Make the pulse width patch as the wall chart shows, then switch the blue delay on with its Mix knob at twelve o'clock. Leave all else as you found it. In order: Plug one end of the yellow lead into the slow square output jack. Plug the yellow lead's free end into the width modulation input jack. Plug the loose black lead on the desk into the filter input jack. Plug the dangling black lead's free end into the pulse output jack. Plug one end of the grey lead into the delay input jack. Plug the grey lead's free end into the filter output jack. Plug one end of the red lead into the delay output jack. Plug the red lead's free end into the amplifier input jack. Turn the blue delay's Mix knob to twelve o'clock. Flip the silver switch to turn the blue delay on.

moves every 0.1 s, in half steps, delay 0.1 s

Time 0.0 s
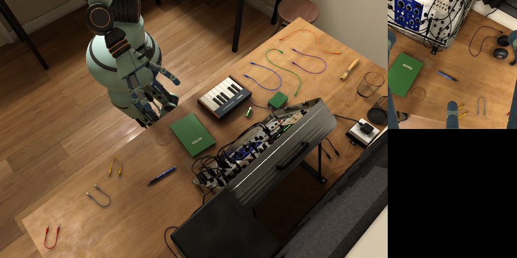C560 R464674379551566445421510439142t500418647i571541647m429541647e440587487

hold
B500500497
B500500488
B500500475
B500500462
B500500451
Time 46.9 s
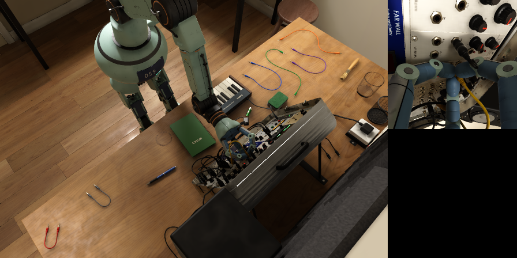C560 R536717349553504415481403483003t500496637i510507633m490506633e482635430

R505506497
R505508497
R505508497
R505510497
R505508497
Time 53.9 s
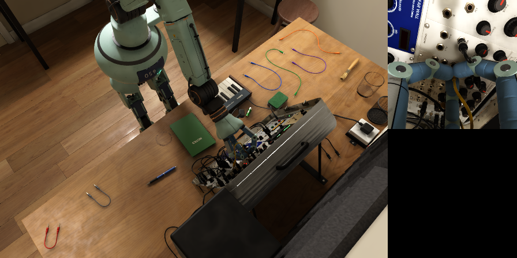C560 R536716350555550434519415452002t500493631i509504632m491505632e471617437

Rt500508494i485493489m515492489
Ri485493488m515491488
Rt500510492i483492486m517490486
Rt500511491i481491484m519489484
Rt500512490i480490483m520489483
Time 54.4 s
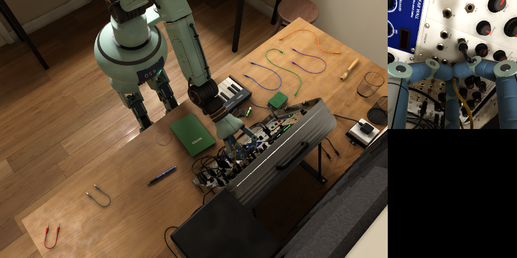C560 R535717350555550434519415452002t500493632i509504633m491505633e471617437

hold
hold
R502502499
R505506495
R506508491
R509510490
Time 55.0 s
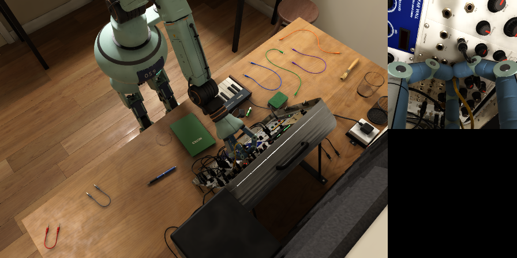C560 R536717350556550433519414452002t500493632i509503633m491505633e471617437

R509510488
R509510488
R511512489
R512512487
R512514485
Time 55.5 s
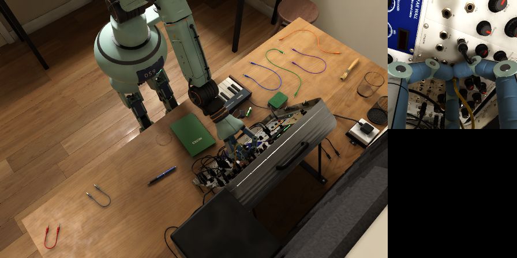C560 R536717349556550433519414452002t500493631i509504632m491505632e472618436

hold
R512514487
R511512489
R512512487
R514514485
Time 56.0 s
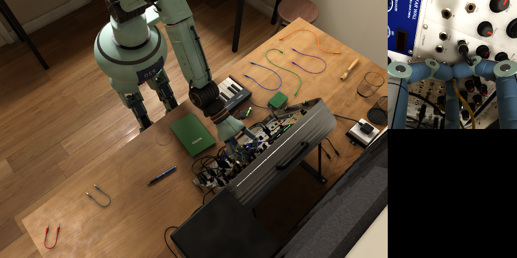C560 R536717349556550434519414452002t500493631i509503632m491505632e472619436

hold
hold
R511510491t500512491i481491484m519489484
R506508493t500504496i489496491m511494491
R502504499t500490501i503504498m497502498
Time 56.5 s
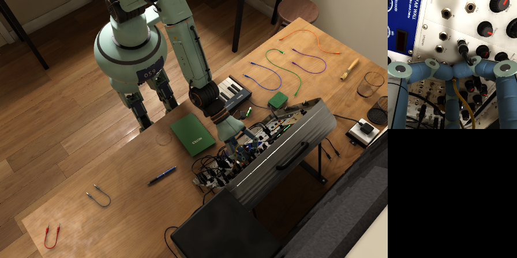C560 R536717349556550434519414452002t500493631i509503632m491505632e472619436

R499502502t500484501i511508500m489507500
R499500504t500482502i513510501m487508501
Rt500490501i514509503m488508502
Ri511507502m491505501
Ri509505502m494504500
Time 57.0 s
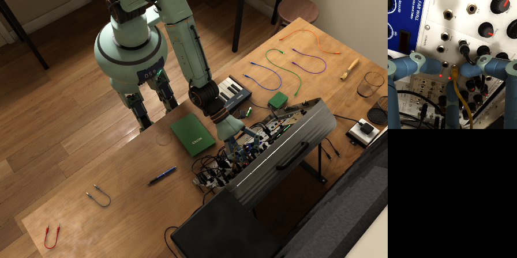C560 R536717349556550434519415452031t500475633i518512631m480512632e472618436

R499496502t500501500i508503502m495502500
R496494505i508502503
R494490509m497500501
R488488513i506501503
R481484524i503501503m500499501
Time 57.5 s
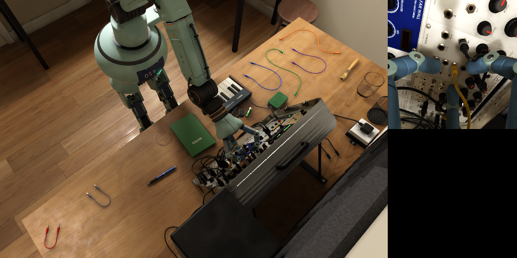C560 R535716351556550434519415452038t500476633i525514633m475514632e470616438

R475478531i496498500m503498500
R471476531i494497499m504498500
R471476531
R473474532
R473476532
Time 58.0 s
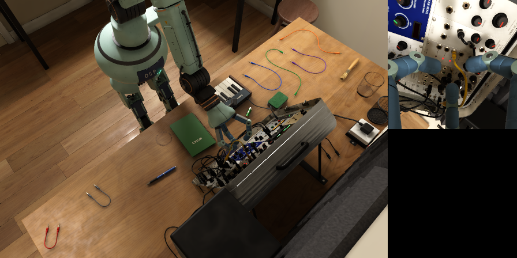C560 R528710359555550434519415452033t500476633i522512633m478512633e465607445

R476480529
R482484522
R491490510
R498498501
hold
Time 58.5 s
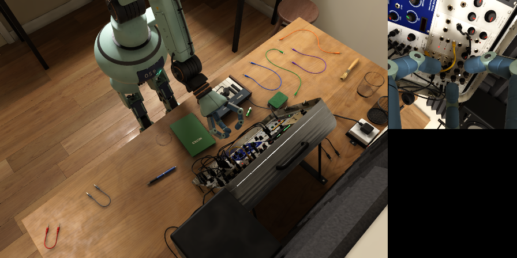C560 R523705365555550434519415452033t500476633i522512633m479512633e462603449

hold
hold
Rt500493506i505503506m495503506
Rt500476514i521512514m479512514
Rt500460515i534520515m466520515
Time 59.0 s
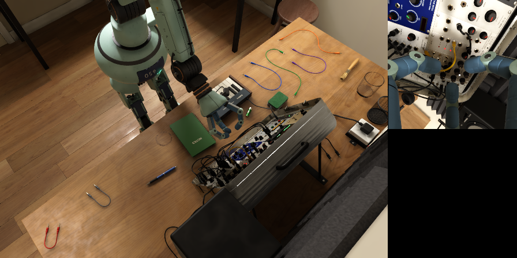C560 R523706365555550434520415452039t500473636i524513636m476513636e462603449

Rt500452508i540523508m460523509
Rt500465501i530518501m470517502
Rt500479498i519511498m481511498
hold
Rt500497499
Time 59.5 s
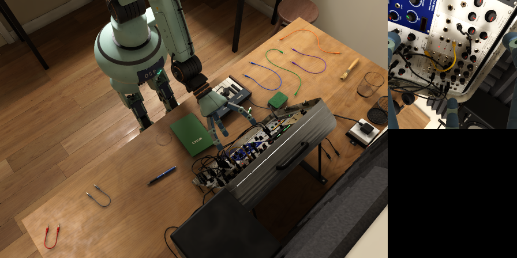C560 R523706365555550434520415452142t500419647i569540647m431539648e462603449

Rt500503499i501501498m499501498
Rt500510503i493496502m509495503
Rt500522506i485491505m515491505
Rt500522506i485491505m515491505
Rt500522504i485491503m515491503
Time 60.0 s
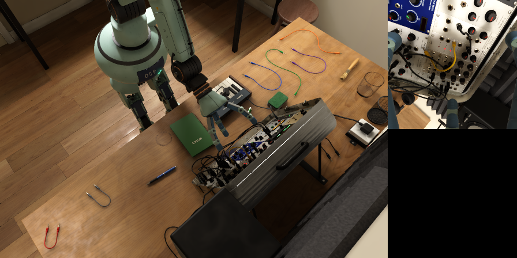C560 R523706365555550434520415452124t500432651i563536650m439535650e462603449

Rt500523502i484491502m516491502
Rt500519501i484491502m516491502
Rt500515499i484491500m516491500
Rt500509498i485491499m515491499
Rt500508497i485492498m513492498
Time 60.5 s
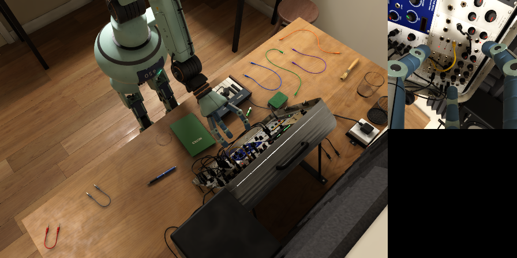C560 R523706365555550434520415452069t500462653i540523653m461522653e462603449

Rt500509497i487493498m511494498
Rt500510496i490494497m509495497
Rt500509495i493496497m507496497
R500500500500498500500t500509497i490494496m510494496
R497502497501496504500
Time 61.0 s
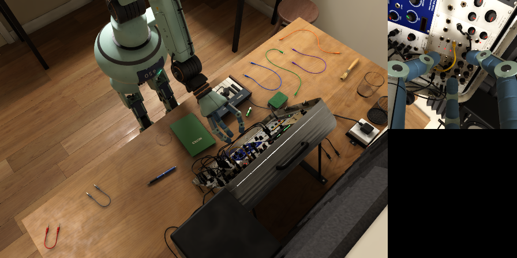C560 R523706365556550434520415452036t500476647i523513649m476513649e462603449

R494506490502494507500m506497498
R492508490502492509500
R492510490503492511500
R492512485502490515500
R489516480504488518500
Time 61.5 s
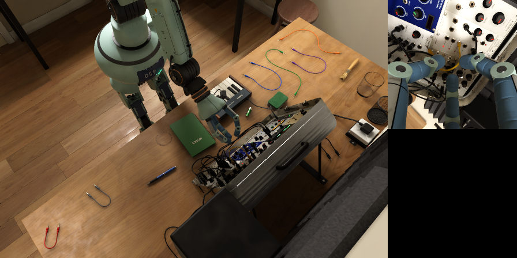C560 R521708362555556439530418452023t500480647i516509646m483510647e460604447

R487516478505486518500
R485516479505486518500
R488516482504486518500
R490516483504486518500
R491514481504488518500
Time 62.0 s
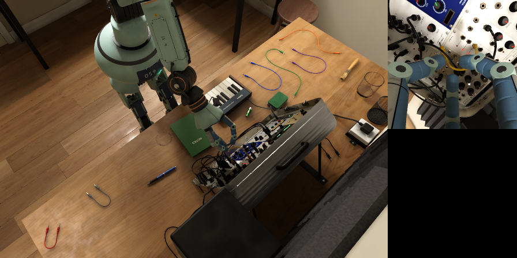C560 R518713357552567448549426454022t500480647i516509646m483510647e460607443

R491514481504488516500
R497514487501492511500
R504514493500496506500
R508512494
R510512492501498502500
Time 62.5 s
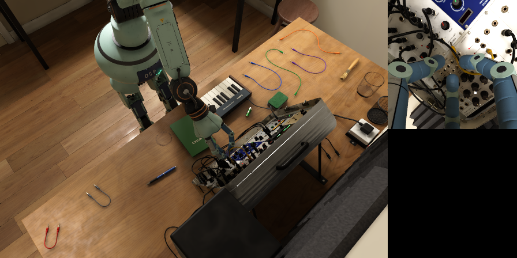C560 R517717354549574453560433457022t500480647i516509646m483510647e461610439

R510512494
R509510496
R511508497
R511508497
R507506498
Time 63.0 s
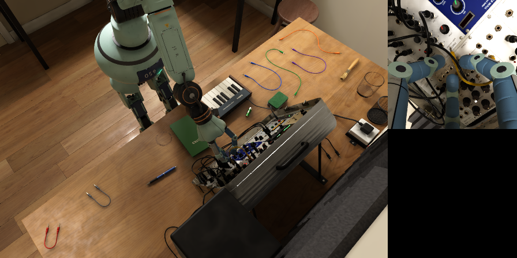C560 R520719352548574454561434457022t500480647i516509646m483510647e463612437

hold
hold
R500498500498500501500
R501496498493502502500
R501496498491502502500
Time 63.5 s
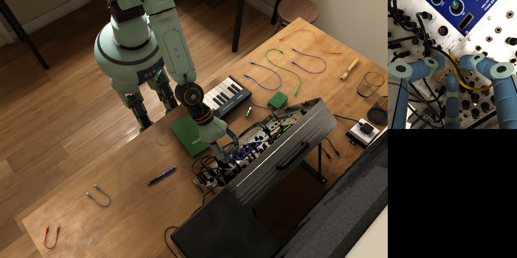C560 R520720352548574453561433458022t500480647i516509646m483510647e463612437

R501496498494502500500
R501494498491502502500
R501494498489502503500
R501494498489504503500
R501494498489504503500
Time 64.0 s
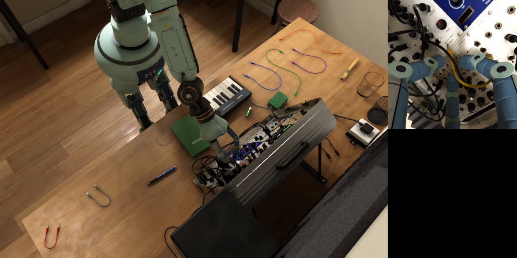C560 R520718351545571446562431462022t500480647i516509646m483510647e464611439

R499494498491502502500
R499496498494502500500
R499496498494502500500
R501496498496502501500
R500498500498500501500
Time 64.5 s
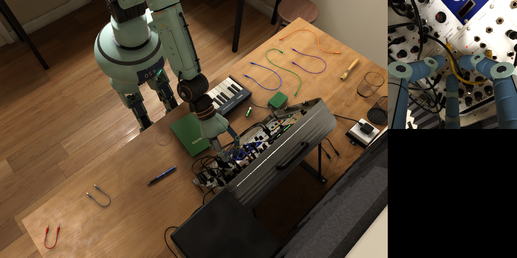C560 R520717351543567440562429465022t500480647i516509646m483510647e465611440

R500500500
hold
hold
Rt500506500i496498500m505497500
hold
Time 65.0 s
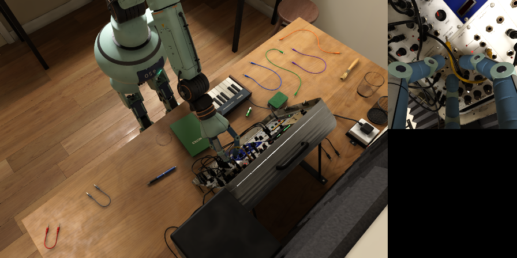C560 R520717350543567439562429466021t500481647i516509646m484509647e465611440

Rt500506500i496498500
Rt500506500i496498500m505497500
Rt500506500i496498500m505497500
Rt500506500i496497500m505497500
Rt500506500i496497500m505497500
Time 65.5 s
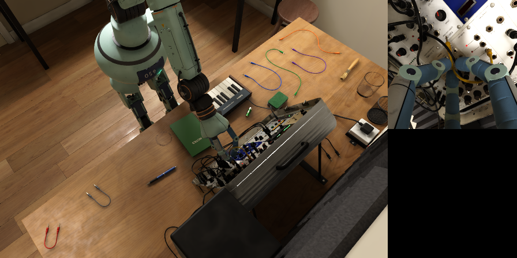C560 R520717350543567439562429466004t500491647i510506647m491505647e465611440

Rt500506500i496497500m505497500
Rt500506499i495497500m506497499
Rt500507499i494497500m506496499
Ri493496499m503498498
Rt500507497i494497497m507496497
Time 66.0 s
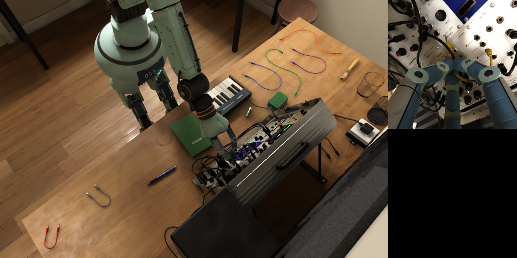C560 R520717350543567439562429466000t500494649i507504649m493505649e465611440

Rt500512494i488493493m513492493
Rt500516491i484490488m519489488
Rt500517491i482489488m520488488
Rt500516491
hold
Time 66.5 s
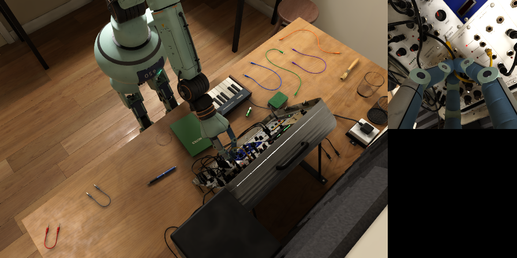C560 R520717350543567439562429466000t500496649i507504649m494505649e465611440

Rm519488487
hold
R495496503
R488488507
R481484507496498501500
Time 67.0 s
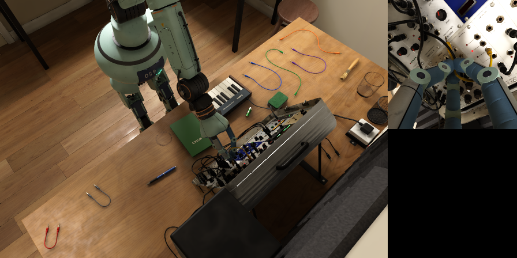C560 R519716351543567439562429466000t500496649i507504649m495505649e464610441

R479488502487492501500
R476494498479484501500
R473500493473476501500
R475502491471476500500
R481500495477482500500
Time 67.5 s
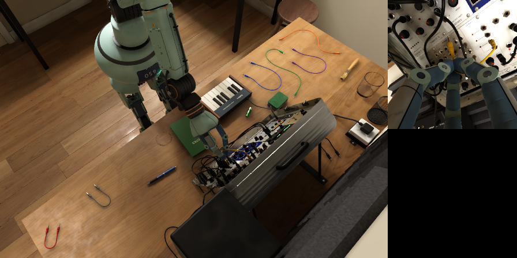C560 R513714350552555435566426491000t500496649i507504649m495505649e460610439

R486500496487488501500
hold
R496500499498500499500
hold
R496500501
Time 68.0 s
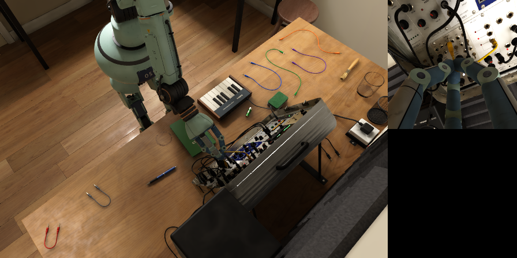C560 R512714350556551434567426499000t500496648i507504649m495505649e459610437

hold
Rt500496500
hold
hold
Rt500496500
Rt500496499
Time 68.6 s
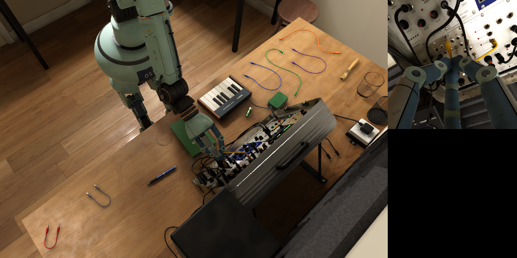C560 R512714350556551434567426499000t500490649i507500648m496501648e459610437

Rt500496499
Rt500496499
Rt500496499
Rt500496499
Rt500496499i481495489
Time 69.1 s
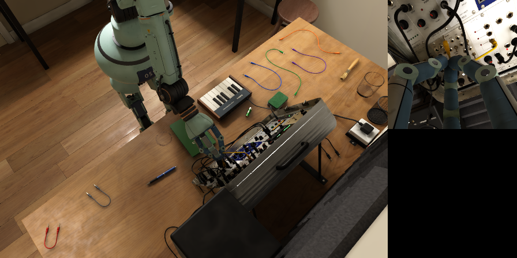C560 R512714350556551434567426499003t500483648i508498648m496499647e459610437

Rt500496499
hold
Rt500499499
R499500498
R506502491
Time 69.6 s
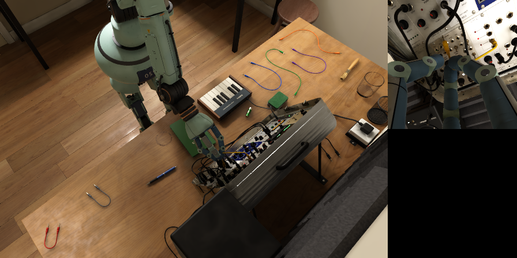C560 R512714350556551434567426499006t500479647i508498647m497499647e459611437

R511502489
R514502487
R511502491
hold
R502500499
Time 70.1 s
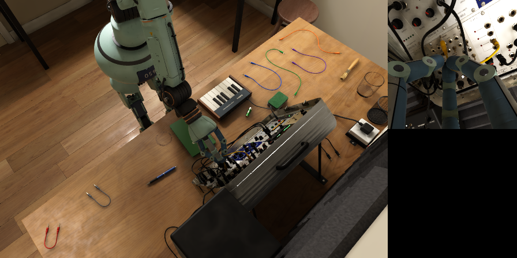C560 R515714347555551434567426499007t500479646i507496646m496496646e461612436

hold
hold
Rt500502500i486500492m514498492
Ri500507500m500506500
hold
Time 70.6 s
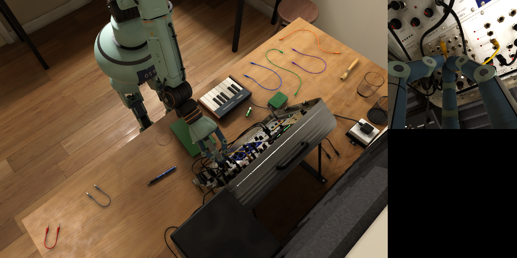C560 R515714347555551434567425499006t500480646i507496646m496497646e461612436

Ri500507500m499506500
Ri501505500m498504500
Ri502504500m498503500
Rm497502500
Ri503503500m497502500
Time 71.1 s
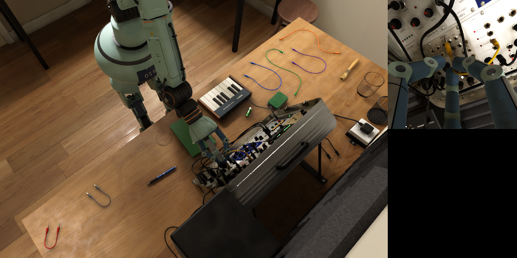C560 R515714347555551434567425499009t500481646i510505647m493504647e461612436

Rm497502500
Rm497502500
hold
hold
hold
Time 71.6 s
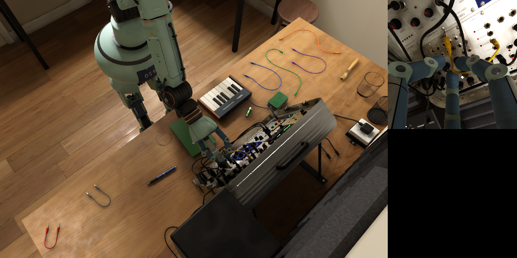C560 R515714347555551434567425499014t500481646i512507647m489506647e461612436

hold
Rt500502500i502501500m497502500
R500500500504496499500t500501500i503502500m496502500
R500502500508494500500t500501500
R500504500508496500500
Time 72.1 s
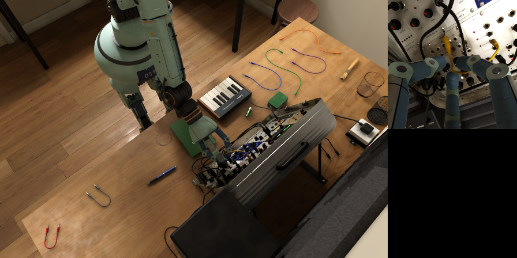C560 R515714347557552436566425498017t500482646i514508647m486508647e460612436

R500504500508496500500
R502506501512496501500
R500506500515496504500
R500508500517496505500
R501508498517498507500
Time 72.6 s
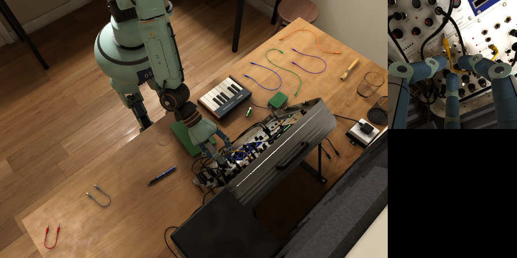C560 R515716347558560444568427493019t500482646i515508647m485509647e459612435

R501508498514500508500
R502506501514500508500
R502506501514502508500
R500506500512502508500
R500504500508504508500
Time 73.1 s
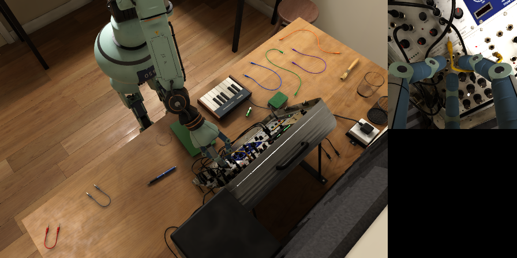C560 R515718347553571453573434482019t500482646i515509647m485509647e459613434

R502502501506504508500
R502502501504504507500
R500504500504504507500
hold
hold
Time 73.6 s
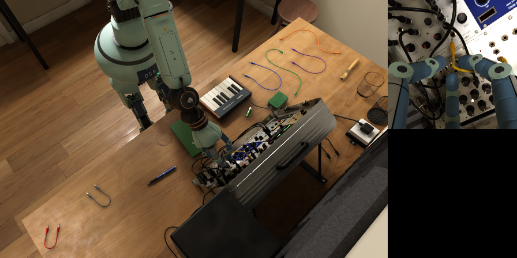C560 R515719347547576455576440477019t500482646i515509647m485509647e461613435

R500500500
hold
hold
R499504502498496501500i499499499m501499499
R501510502496490501500t500504498i494497497m506497497
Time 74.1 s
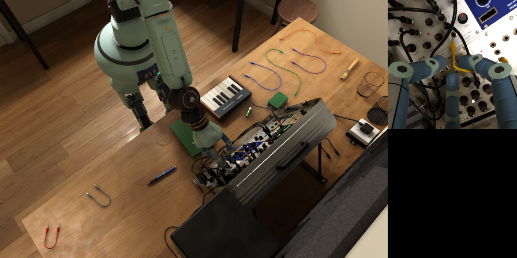C560 R515719347547576455577440477019t500482646i515509647m485509647e461613435

R501516504496486501500t500501500i499500500m501500500
R501520504495484503500t500503499i495497498m505497498
R501518502495488503500t500506498i492495496m508495496
R504514501498492501500t500509496i488493493m512493493
R507512498t500499501i501500501m499501501
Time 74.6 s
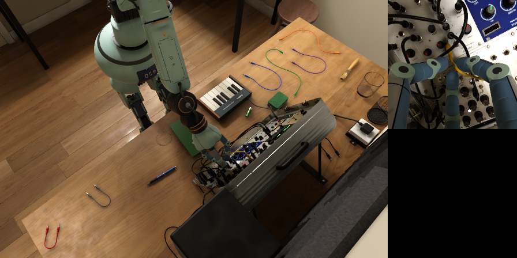C560 R516724348550575458580441489004t500488645i508505643m492504643e461616432

R507512496t500495503i508504504m493504504
R507510496t500494503i509505505
R507510496t500495502
R505506497
R502502499t500498501
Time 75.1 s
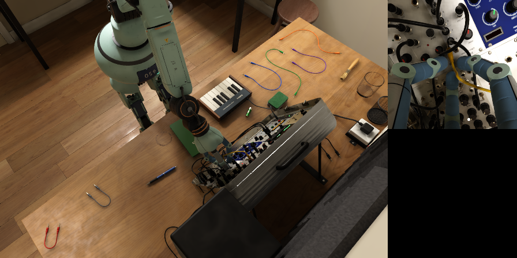C560 R518726347550576458580441490015t500483647i513508647m487507646e462618431

hold
hold
R503506505501502502500t500501500i502500500
R502512509500504506500
R503514511502504507500
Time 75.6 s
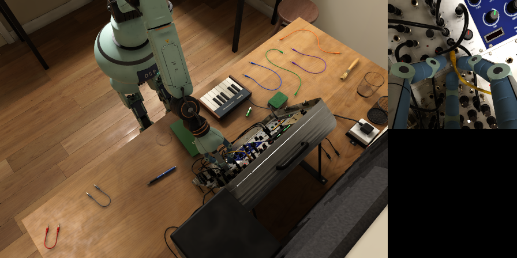C560 R518727348549576458581442489015t500483647i513509647m487507646e463618431

R504512509502504507500
R503510505i505498501
Ri506497502
hold
Ri507496502
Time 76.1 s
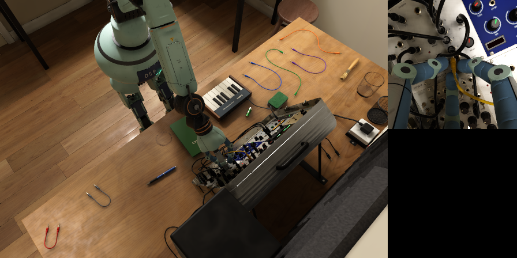C560 R518728349545578457582445487014t500485647i511510646m487507646e464618432

Rt500504500i501495501m504498500
Rt500505500i499495501
Rt500505500i499496501m504498500
Rt500504500i499496501m505498500
R499504502t500501500i502497500m501499499
